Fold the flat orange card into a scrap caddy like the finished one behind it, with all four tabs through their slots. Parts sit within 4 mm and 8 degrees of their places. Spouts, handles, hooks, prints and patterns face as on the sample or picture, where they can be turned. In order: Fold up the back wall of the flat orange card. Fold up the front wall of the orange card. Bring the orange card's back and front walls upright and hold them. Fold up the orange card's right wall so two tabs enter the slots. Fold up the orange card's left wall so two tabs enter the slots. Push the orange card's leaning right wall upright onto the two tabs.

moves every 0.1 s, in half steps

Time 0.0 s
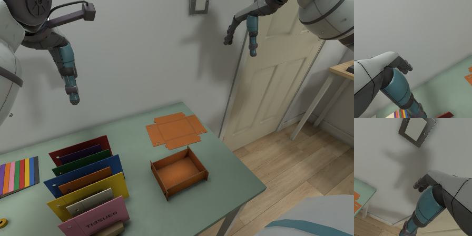C540 R558554430500600499454500589119t521486652i530630654m506630655e675551397 L427560356500600501546501411119t522514652i530370654m506370654e412568240

hold
Li499500500m500502500
Li497500500m500524498
Li494500500m500554482
Li493500499m502567454
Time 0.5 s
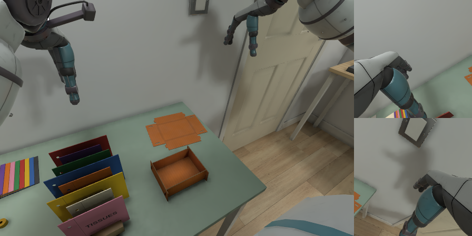C540 R559554430500600499454500589119t521486652i530630654m506630655e675551397 L427560356500600501546501411103t522514652i526371653m505410645e412568240

Lm503550448
Lm502522462
Lm501506484
Lm500502492
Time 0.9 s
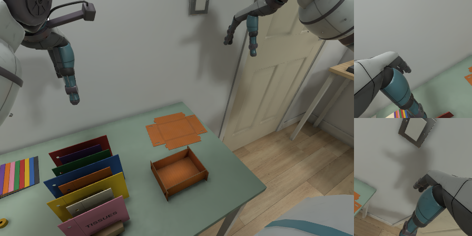C540 R559554430500600499454500589119t521486652i530630654m506630655e675551397 L427560356500600501546501411083t522514652i522374654m508445598e412568240

Lm500501494
Le499490494
Le496472482
Le496460475
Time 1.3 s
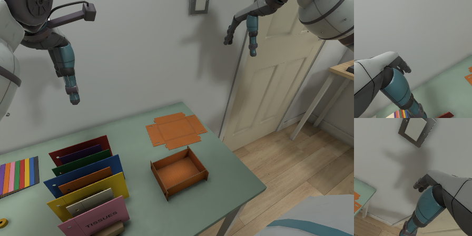C540 R558554430500600499454500589119t521486652i530630654m506630655e675551397 L427560356500600500546500411083t522514652i522374654m508446593e411565238

Le496462475
Le498460476
Le498464476
Le499460477
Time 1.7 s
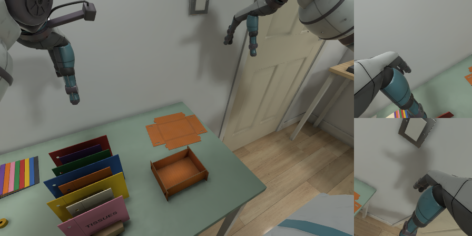C540 R559554430500600499454500589119t521486652i530630654m506630655e675551397 L427560356500600500546500411083t522514652i522374654m508446593e411557233

Le500466480
Le500470483
Le501468481
Le501468481
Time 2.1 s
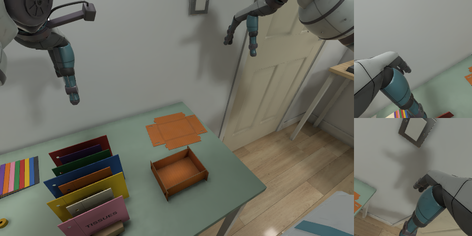C540 R558554430500600499454500589119t521486652i530630654m506630655e675551397 L427560356500600500546500411083t522514652i522374654m508446593e411550230

Le502468484
Le501476488
Le502472487
Le502472487
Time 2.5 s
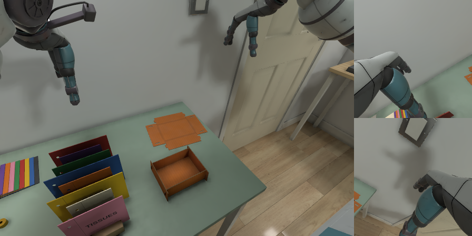C540 R559554430500600499454501589119t521486652i530630654m506630655e675551397 L427560356500600500546500411083t522514652i522374654m508446593e411545227

Le502472487
Re499502502 Le503476490
Le504474491
Le504474491
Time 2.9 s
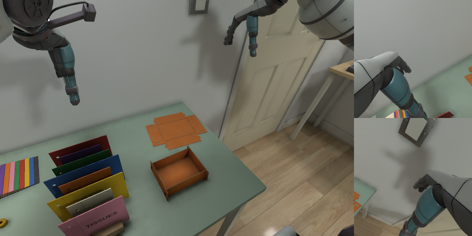C540 R558554430500600499454500589119t521486652i530630654m506630655e675551396 L428560356500600500546500411083t522514652i522374654m508446593e412539225

Le504474491
L500500497e505476494
Le504478491
Le504478491
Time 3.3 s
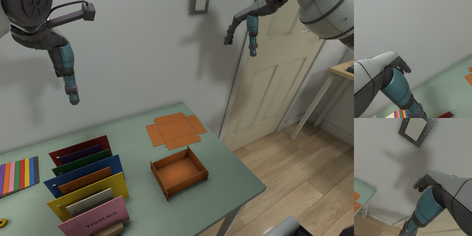C540 R559554430500600500454500589119t521486652i530630654m506630655e675550396 L427560356500600500546500411083t522514652i522374654m508446593e412534223

Le504478491
hold
hold
hold
L499500502
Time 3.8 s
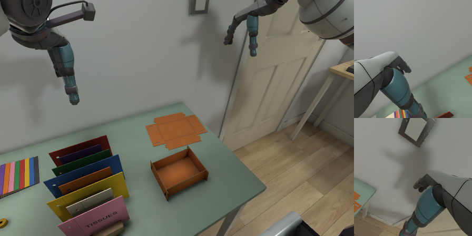C540 R559554430500600500454500589119t521486652i530630654m506630655e675550396 L427560356500600500546500411083t522514652i522374654m508446593e413531222

hold
hold
Ri498500500m500492500
Ri496500500m500468494
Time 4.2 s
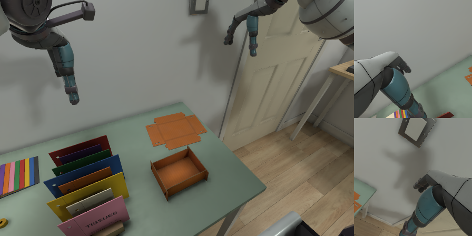C540 R559554430500600500454500589119t521486652i529630654m506626654e675550396 L427559356500600500546500411083t522514652i522374654m508446593e413531222

Ri493500499m501438471
Ri494500499m502436445
hold
hold
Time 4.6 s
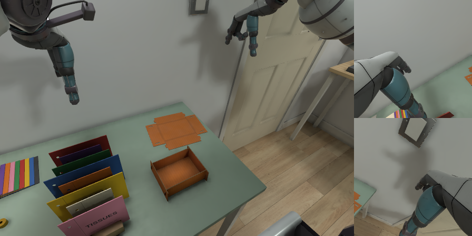C540 R559554430500600500454500589087t521486652i522629653m508558606e675550396 L427560356500600500546500411083t522514652i522374654m508446593e413531222

Ri499500500m501497491
Rm501499493
hold
hold
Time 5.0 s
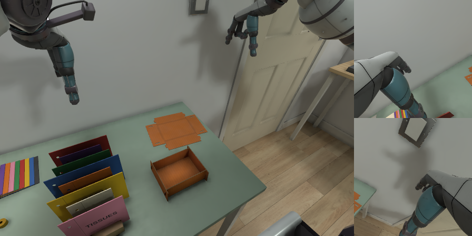C540 R559554430500600500454500589085t521486652i522629653m509555594e675550396 L427560356500600500546500411083t522514652i522374654m508446593e413531222

R493506493t500502501i500491502 L514506505501506498500t500497501i500499500
R487514483498498499500t500506501i500487502 L529512511501514498500e497516515
R479522475t500509501i500486501 L543520519500522497500e496514516
R473526468497498498500t500511501i500488500 L551524525500528497500e496508522
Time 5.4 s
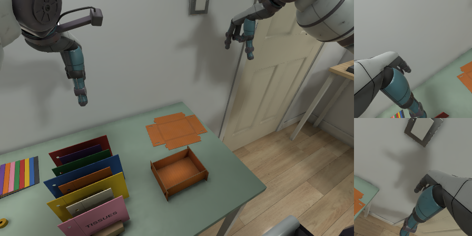C540 R556556427500600499453501588075t521490653i522617655m509555593e674551397 L433562358501600501538500407081t522511653i522374654m508446593e412533224

R468532462497496498500t500511501i500490500 L562528527499532494500
R466534458497496498500i500489498 L569530528499536494500
R464536457497496498500t500504498i500489492 L572532530500538493500
R464534457496496499500t500506499i501491489 L574532531500538493500
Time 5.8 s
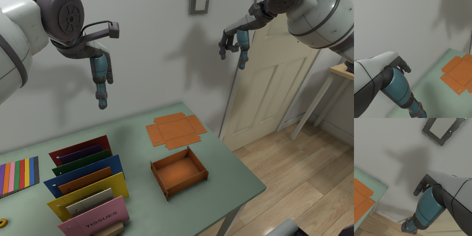C540 R548564417502600497451504587054t522503653i522600650m509555593e668554399 L448569364505600499510499401081t522511653i522374654m508446593e412534230

R464536457496496499500t500509500i501496492 L573532533500538493500e498500543
R464536457497496498500t500509499i502497492 L573532533500538493500e498498540
R466536458497496498500t501510493 L574532531500536493500
R466536458497496498500t502512484 L572534530500536493500
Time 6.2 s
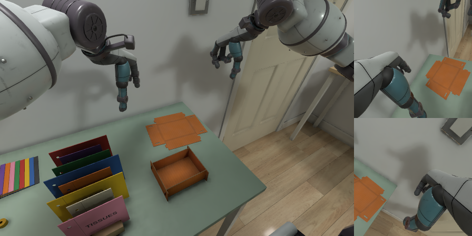C540 R541572408504600494448507585040t523515650i524595640m509555593e662557401 L464575370508600497484498401081t522511653i522374654m508446593e411534240

R466538458495496496500t501511494i500496498m500500499 L571532532500538493500
R465540460494496498500t499499501i499500500 L571532531500538493500
R466542461494494498500t500499497 L569532530500538493500e504508560
R470544463495494496500t500501497i500499500 L563532528502536494500
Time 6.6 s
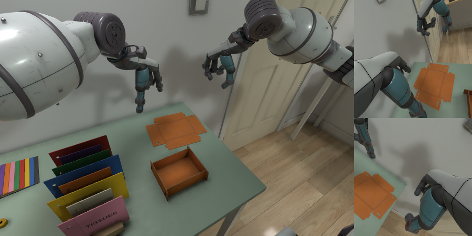C540 R534580400506599491446511583035t523520643i524595639m509555593e655561403 L478582377511599494458499409081t522511653i522374654m508446593e412537253

R473548466t500509495i501493498m500500497 L554528524501536496500
R475552470t500501496i500501500m500500501e480522503 L549532521499536494500
R480556476499500502500m500500501 L546536521499532494500
R486560482i499505501 L549546521499526494500
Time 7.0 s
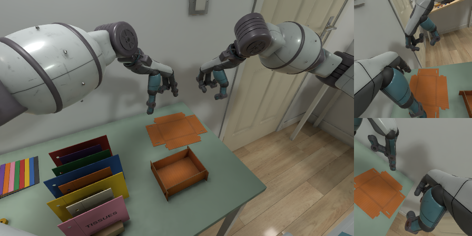C540 R530591394507599490445512583032t523523638i524595639m509555593e650565404 L489589381512599491437501422081t522511653i522374654m508446593e413541265

R493564490t500498499i500501500 L546566518500516497500e508530543
R496564495 L538586515e507530532
R498558499 L523588509e502530514
R500548500 L508578503e501530506
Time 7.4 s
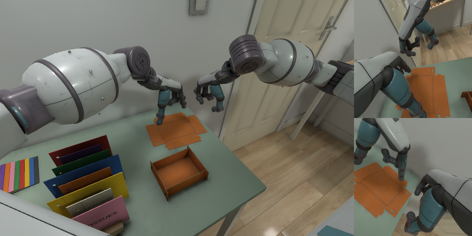C540 R529604393507599490445512583033t523521638i524595639m509555593e650572403 L495605384513599490433501425081t522511653i522374654m508446593e415547272

R500534500 L500560500e500524500
R501528498 L498546499
R500514500 L500522500
hold
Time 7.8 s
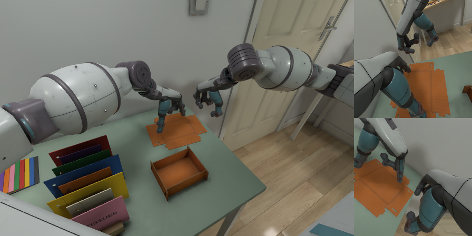C540 R529609393507599490445512582033t523521638i524595639m509555593e652575402 L495613384513599490433501425081t522511653i522374654m508446593e415551272

hold
hold
hold
L500516503
L503532507
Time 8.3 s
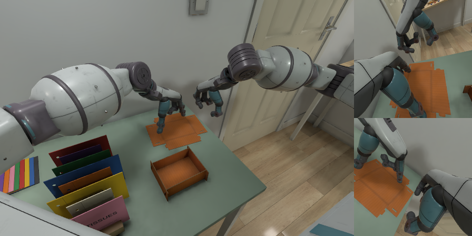C540 R529608393507599490445512583033t523521638i524595639m509555593e652575402 L495615384513599490434501425081t522511653i522374654m508446593e415552272

L503542507
L502540504
L502534501e500508503
L500524500
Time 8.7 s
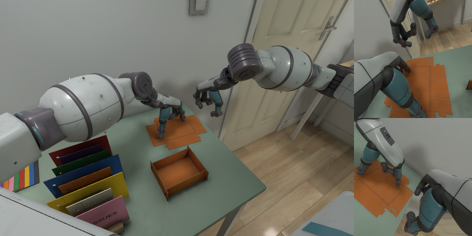C540 R529609393507599490445512583033t523521638i524595639m509555593e652575402 L496623385513599490433501425081t522511653i522374654m508446593e416555274

R497500500 L500518500
R494500501 L498520499
R493502500 L494514498
R490502500 L487510493t499500500i499500500
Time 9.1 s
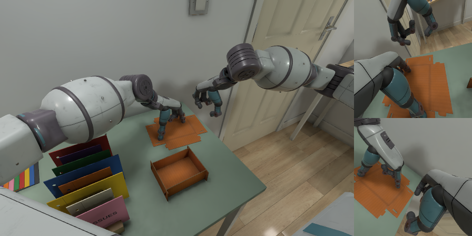C540 R528609393507599490445512583033t523521638i524595639m509555593e651576402 L496624385512599490433501425081t523510653i522373654m508446593e416556274

R487502501 L481510492i499500500
R483502500 L479510492
R486502499 L485504494
R488502499 L492496497t497502499
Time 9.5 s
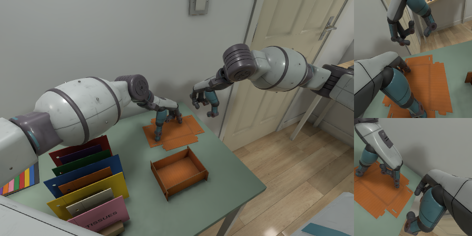C540 R525609393507599490445512583033t523521638i524595639m509555593e648576403 L492624383512599490434501425080t523510653i521373653m508446593e415556272

R493500500 L498486499
R494500501 L500478500
R497500500 L501482498
Lt501500500
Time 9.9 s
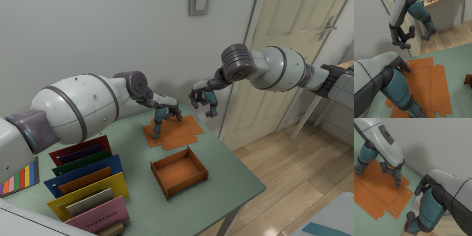C540 R524609393507599490445512583033t523521638i524595639m509555593e646576403 L492621383513599491434501425082t520512652i521373654m508446593e415555271

hold
hold
R490504507 L496500499502498501500t500493501i500503501
R478508514e483498503 L492500497504494505500t500490501i500507501e497486490
R466512520e472498505 L486500492506490509500t500488501i500510501
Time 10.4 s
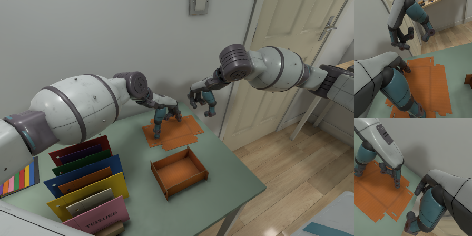C540 R523609394507599490445512583033t523521638i524595639m509555593e645576403 L492621383512599491434501425077t521508653i521374654m508446593e414555270

R458514527 L483500490508486513500t500495500i500510500
R452518532500498500500 L482502487508486513500t500496500i500504500
R447520536 L483500490508486513500t500496500i500504500
R446520537 L484502491506490512500t500498500i500502500m500500499
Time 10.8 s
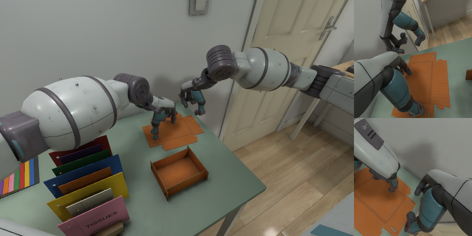C540 R513613400507599490444513582033t523521638i524595639m509555593e637578404 L488621381503600498443500418062t521498653i521385655m508446593e413551265

R444522536 L489504495504494508500t500499500m500500497
R447528533e457508501 L494508498t500499500m500499500
R453536530e466510500 L497512498t500498500i500501500m500499500
R472538519e480514498 L498514499m500500499
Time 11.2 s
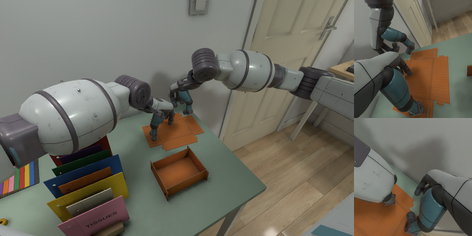C540 R502619407508599490444513582033t523521638i524595639m509555593e628580404 L486623380500600500445500417060t522497653i522388655m508445592e413551263

R488536506e496518495 L500512500t500501500i500499500m500500501
R498530499e504514495 L500512500t500501500i499500500
R501524498 L500516500i500499500
R500522500 L500520500
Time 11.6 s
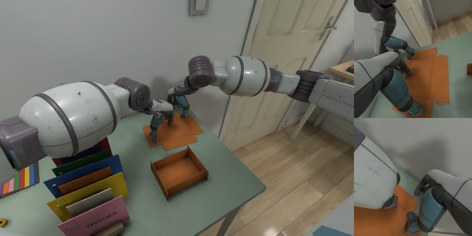C540 R501625408507599490444512582033t523521638i524595639m509555593e627582403 L486623380500600501445501417059t521497653i521389655m508445593e413552263

R500520500 L498522499i500499500
R499514502 L498524499t500498500i500501500m500500498
Lm500500497
Lm500500496
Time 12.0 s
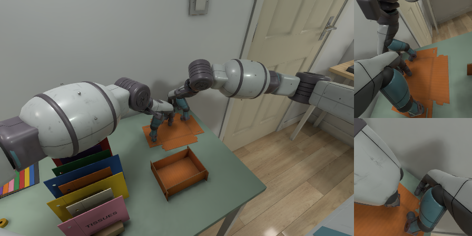C540 R501627408507599490444512582033t523521638i524595639m509555593e627584403 L486623381500600501445501417060t521497653i521389655m508445592e413552263

Lt500497500
hold
R501504498 Lt500498500i501500500
R502504497 Lm500500501
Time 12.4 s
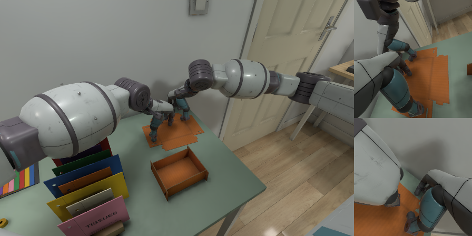C540 R501627408507599490444512582033t523521638i524595639m509555593e627584403 L486624380500600501445501417060t521497653i521389654m508445589e413552263

R502506494i500501501
R502506494 Lm500500502
R502504494
R501506496i500499500
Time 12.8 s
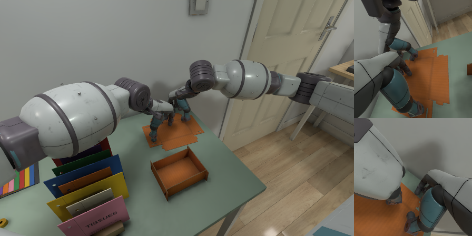C540 R501627407506599491444511582034t523521638i523597639m509555593e628584403 L486624381500600501445501417060t521497653i521389654m508445590e413552263

hold
Ri500496500
Ri500496500 Lm500500501
Ri500495500
R498506499
R498502499i501494500
R499498502i501494499
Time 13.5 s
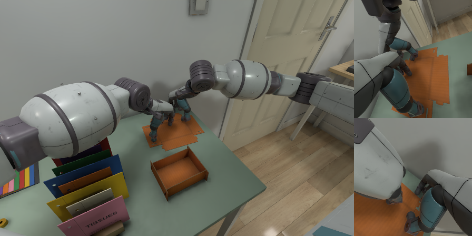C540 R501627406507599491444511582034t523521638i523598640m509555593e628584403 L486624381500600501445501417060t521498653i521389654m508445592e413552263

R497500508i501493499
R493504513i501493498
R495508506
R498510499
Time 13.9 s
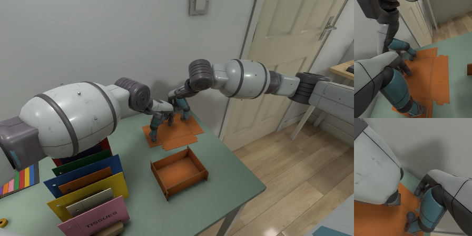C540 R501627407507599490444512582032t523521638i524593639m509555593e627584403 L486624381500600501445501417060t521497653i521389654m508445592e413552263

R503506492
R504504488
R501500491
R501498496
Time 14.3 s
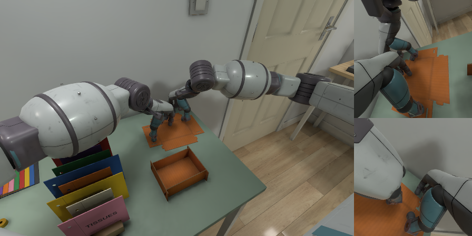C540 R501627406507599491444511582034t523521638i523597639m509555593e628585403 L486624381500600501445501417060t521498653i521389654m508445592e413552263

R500492497
R501484496
R501480491i501493499
R504478488i501492499
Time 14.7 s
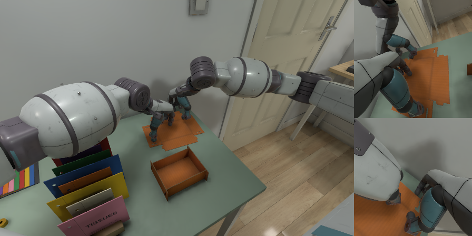C540 R502623406507599491445512582034t523521638i523598640m509555593e628583403 L486624381500600501445501417060t521498653i522389654m508445592e413552263

R504478484i501491498
R507478480e502484504
R508482476i501490498
R509486474i501489498
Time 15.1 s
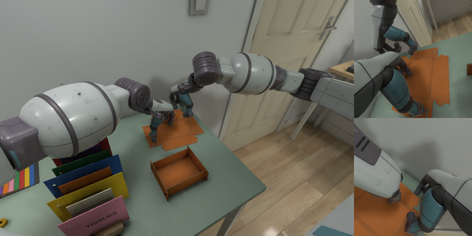C540 R503618402506599491445511583034t523521638i523597639m509555593e628581404 L486624381500600501445501417060t521498653i522389654m508445592e413552263

R510494473i501490498
R509502474
R508508476
R507510480i500499501
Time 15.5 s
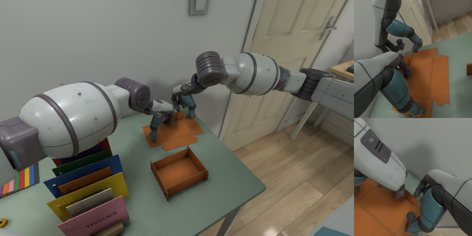C540 R505616397506599491444511582029t523521638i525587636m509555593e629581404 L486624380500600501445501417060t521498653i521389654m508445592e413552263

R504508488i499502502
Ri499505503
Ri499506503
Ri498507503
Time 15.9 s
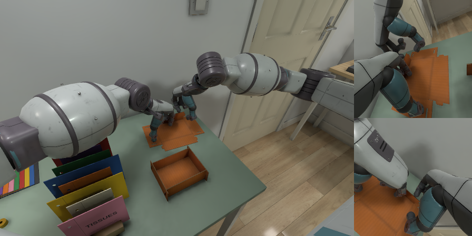C540 R506616396506599491444511582030t523521638i525589637m509555593e629581404 L486624380500600501445501417060t521498653i521389654m508445592e413552263

Ri498507503
R498506503t501502496i500504498
R496494505t499499502i498508504
R496478505t498495508i497511510
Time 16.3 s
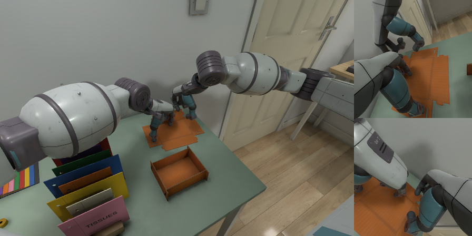C540 R505615396507599491444512582034t523521637i523596640m509555593e629580404 L486624380500600501445501417060t521498653i522389654m508445592e413552263

R499464504t496495510i497508511e495474506
R504468491i499502506
R512482469t499500502i500498501
R517502448502502501500 L498522499
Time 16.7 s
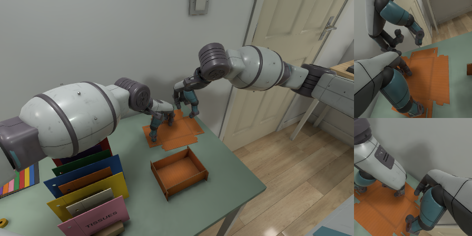C540 R507609393507599490444512582040t520517646i521601648m509555593e628577405 L486624380500600501445501417060t521498653i522389654m508445592e413552263

R519520442513510507500t501500500 L501524496496506502500
R517532443521518512500t501498501e496524495 L504524495496510502500
R515538445525522513500e487528493 L504524495497508500500
R511542451523520512500e479532492
